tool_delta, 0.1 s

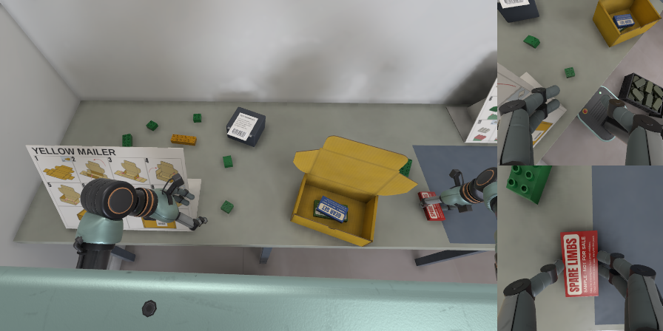R 621 783 298, 0 99 16, 100 0 -1, 47, tips 0 -32 145, 12 32 147, -12 32 146. L -143 616 221, 47 86 21, 61 -14 -78, 61, tips 0 40 146, 12 -38 146, -12 -38 146. Base. Head 2 60. Camera 802, 0 87 50, 100 0 0

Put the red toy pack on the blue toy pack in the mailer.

R503501480500500500485t500510497i500491499m500491499 L500500500500500500501t500500500i500500500m500500500 B500500500
